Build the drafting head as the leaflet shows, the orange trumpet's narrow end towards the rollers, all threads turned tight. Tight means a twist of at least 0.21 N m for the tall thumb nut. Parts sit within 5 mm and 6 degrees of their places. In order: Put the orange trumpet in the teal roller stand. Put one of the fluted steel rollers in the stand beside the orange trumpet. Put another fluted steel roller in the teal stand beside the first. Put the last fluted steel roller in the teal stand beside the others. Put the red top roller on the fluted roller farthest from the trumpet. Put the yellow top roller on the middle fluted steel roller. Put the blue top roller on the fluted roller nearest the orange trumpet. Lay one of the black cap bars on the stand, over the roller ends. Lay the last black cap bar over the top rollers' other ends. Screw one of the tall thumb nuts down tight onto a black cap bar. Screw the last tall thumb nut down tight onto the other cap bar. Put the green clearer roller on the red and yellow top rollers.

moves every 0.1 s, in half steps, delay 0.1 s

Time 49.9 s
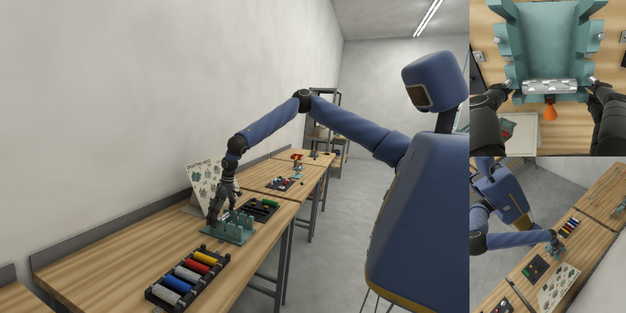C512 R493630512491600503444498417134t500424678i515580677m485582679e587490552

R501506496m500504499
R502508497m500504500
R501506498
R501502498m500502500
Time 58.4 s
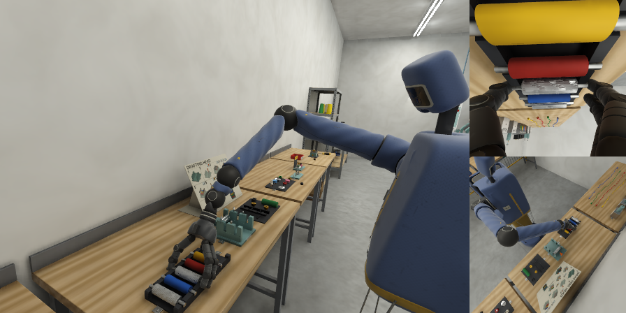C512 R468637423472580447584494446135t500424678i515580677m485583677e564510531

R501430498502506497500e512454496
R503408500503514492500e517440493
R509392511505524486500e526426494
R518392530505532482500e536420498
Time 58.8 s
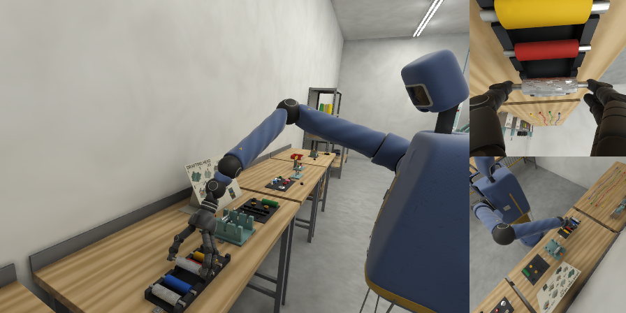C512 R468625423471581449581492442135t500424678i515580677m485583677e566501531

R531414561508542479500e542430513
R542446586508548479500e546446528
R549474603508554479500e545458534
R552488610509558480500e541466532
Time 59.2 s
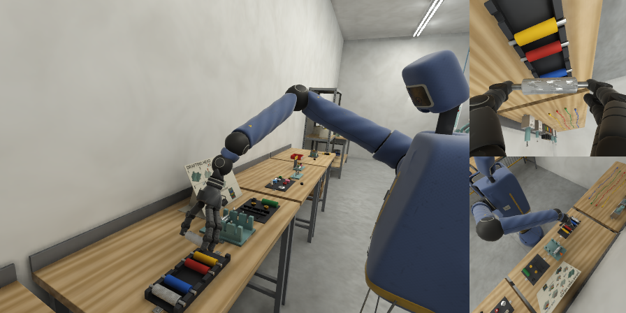C512 R475608438470588464556485418135t500424678i515580677m485583677e578484536

R553494608511560481500e538470527
R553496606510562483500e535472523
R553496606510562485500e534474521
R553496608511564491500e532476520
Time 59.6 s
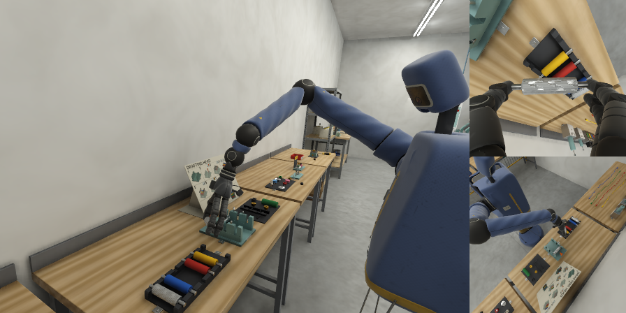C512 R484608458469593480520486403135t500424678i515580677m485583677e584479541

R553498608512562494500e532480520
R552496607511560495500e532482520
R553498608508554499500e534486524
R551502605509548501500e534490529
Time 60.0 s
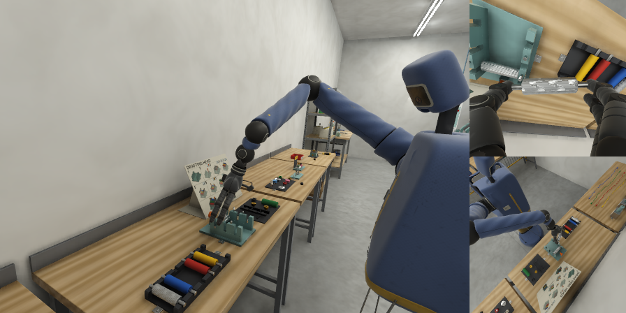C512 R494608482469595500475492403135t500424678i515580677m485583677e592474546

R547514597509540501500e526502528
R540530579506532502500e515516528
R524542546504520501500e497526518
R511542520e484528506
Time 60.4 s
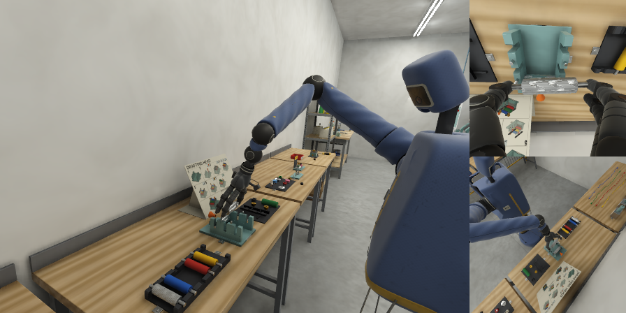C512 R504613504469594514446495416135t500424678i515580677m485583677e599475554

R502526501503502500500
R502506497
hold
hold
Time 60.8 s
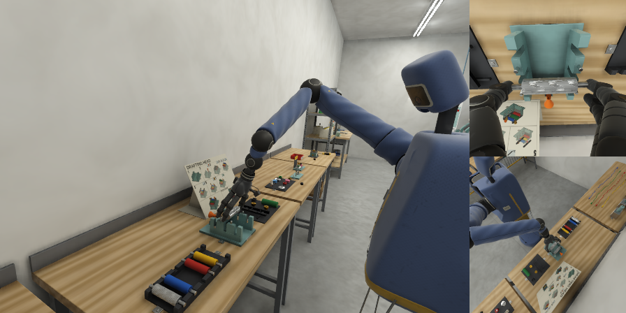C512 R504618505470594516445496417135t500424678i515580677m485583677e597477553

R501496498
R501500498
R501504498
R500504497
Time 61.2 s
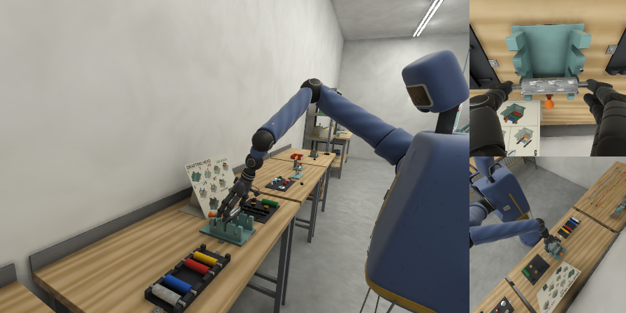C512 R505618505470594516445496417135t500424678i515580677m485583677e597477554

R500504497
R500506497
R502506497
R502506497
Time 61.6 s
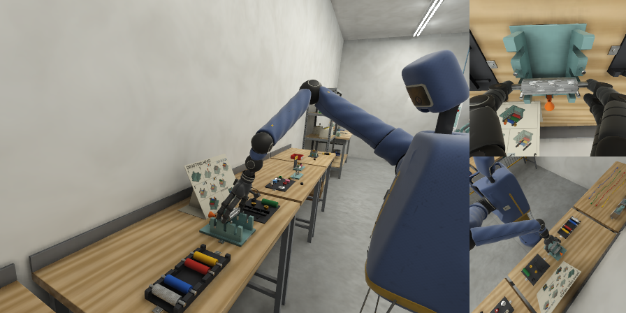C512 R504620506470594516445496417135t500424678i515580677m485583677e596478554

R502506497
R501506496
R501506496
R500506497
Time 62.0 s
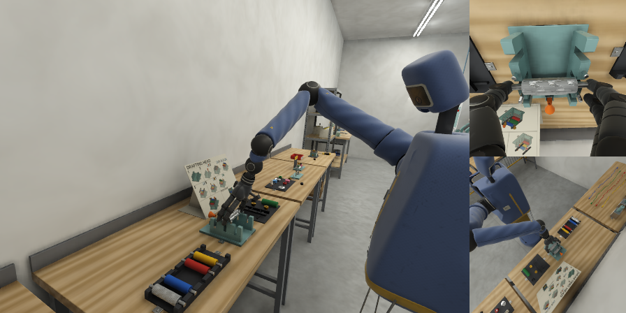C512 R505623506470594516445496417135t500424678i515580677m485583677e595480554

R501506498
R501506498
R502506497
R501506496e494508501
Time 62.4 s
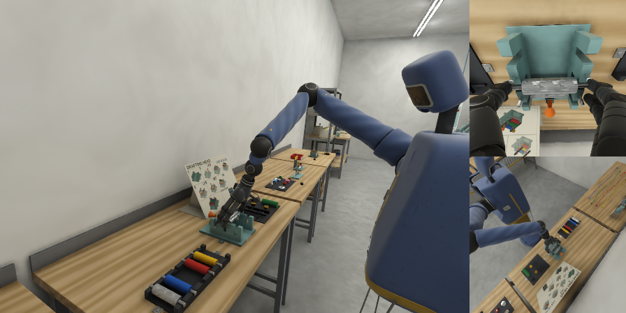C512 R504625506470594516445496417135t500424678i515580677m485583677e594482555

R501506496e494508501
R501506496500500500500e496510502
R502506497e494512501
R502506497e495512504
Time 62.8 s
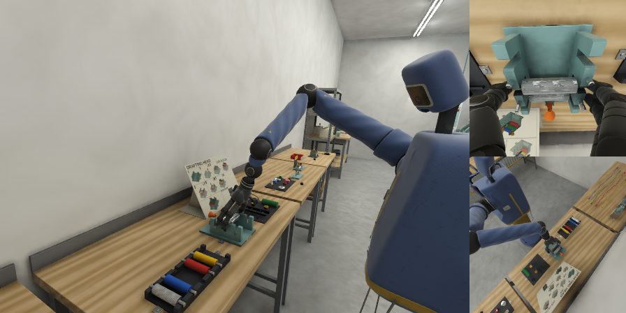C512 R504628506470594516445496417135t500424678i515580677m485583677e593483555

R502506497e495512504
R501506498e494512501
R501506498e496512502
R502506497e496510502
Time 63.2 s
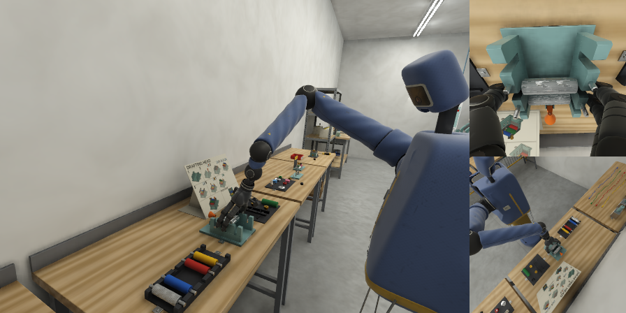C512 R504630506470594516444496417135t500424678i515580677m485583677e592485555

R502506497
R501506496
R501506496
hold
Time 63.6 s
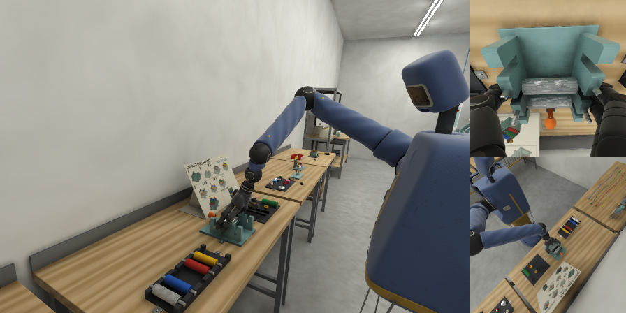C512 R504633506470594516444496417135t500424678i515580677m485583677e591486555

hold
R501500498t500514502i500480503m500502500
R501498498t500505501i500493502m500501500
R501496498t500499500i500501500
Rt500498500i500502500m500501500
R501494496t500496500i500503500m500503500
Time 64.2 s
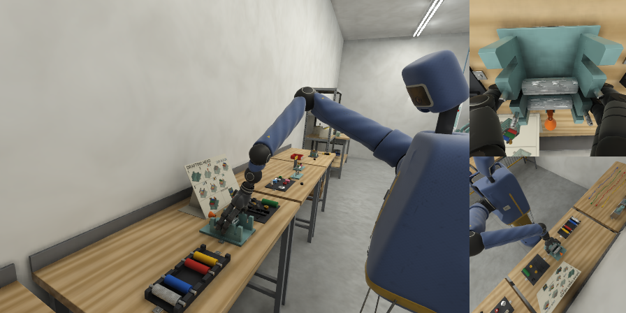C512 R504633506470594516445496417138t500423678i515582676m485585677e591487555

R501490496t500496500i500503500m500504500
R500474497t500492500i500506501
R500452497t500493499i500503501m500500501e519474501
R497422493498494499500m500498501e533454499
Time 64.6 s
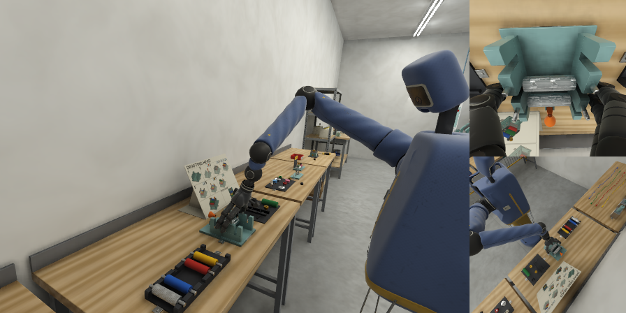C512 R504630506470594515445496417150t500416678i515588677m485589677e592486555

R494404484497486498500t500497499i500498501e538446498
R478404455497478498500e524454487
R464426423495470497500e497472476
R451460397492460497500e473496469
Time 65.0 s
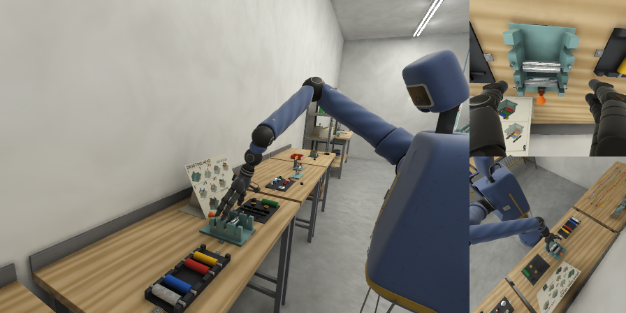C512 R502612499469595510455495411152t500412677i515587678m485587678e598475553

R445486388491456499500e459512468
R443500384492452501500e455524471
R446502386492450504500e454530472
R447502384490446508500e456534476
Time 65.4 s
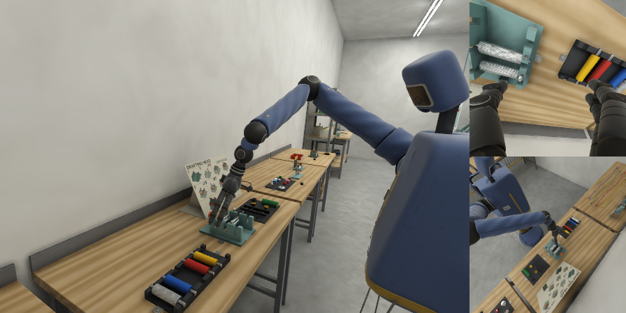C512 R491609476470595495485490402152t500412677i515587678m485587678e591475545

R447500384489444509500e456536476
R445502383489444512500e454540475
R445504383490446515500e452544474
R444504382490446517500e454544472
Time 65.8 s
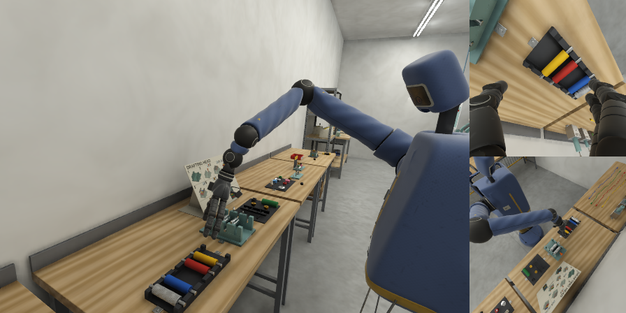C512 R480609452470592477525484404152t500412677i515587678m485587678e582480538

R445504380489448519500e453546467
R445504383489450522500e452548464
R445504383488454524500e452550461
R445506383490458525500e450550453
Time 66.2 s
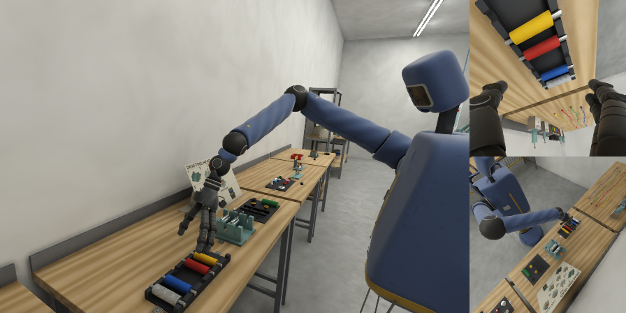C512 R469610427470586459560484421152t500412677i515587678m485587678e572488530

R446512386491462523500
R453532401492468521500
R462554422495474518500
R479566453495484514500e468566480
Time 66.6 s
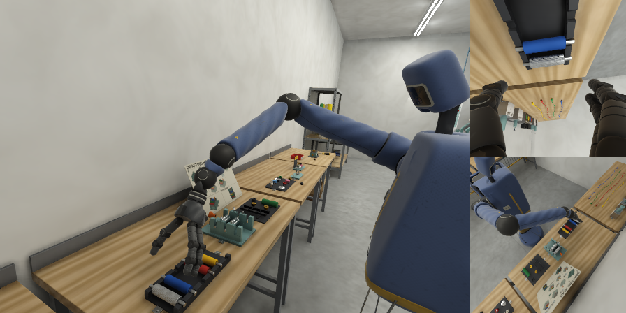C512 R458616403471579446581491443152t500412677i515587678m485587678e560501516

R494560481496490509500e479554495
R501536498
hold
hold
